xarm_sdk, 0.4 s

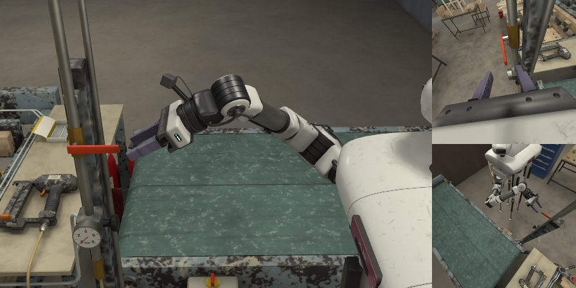R 367 580 565, 0 87 -50, 100 0 1, 50. Camera -546 418 1117, 86 0 -52, -1 -100 -1
arm.set_servo_cartesian([366.5, 580.3, 564.8, 179.1, -60.1, 90.9])
arm.set_gripper_position(387)

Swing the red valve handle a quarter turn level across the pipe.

arm.set_servo_cartesian([353.8, 550.5, 602.9, 179.4, -49.4, 90.7])
arm.set_gripper_position(539)
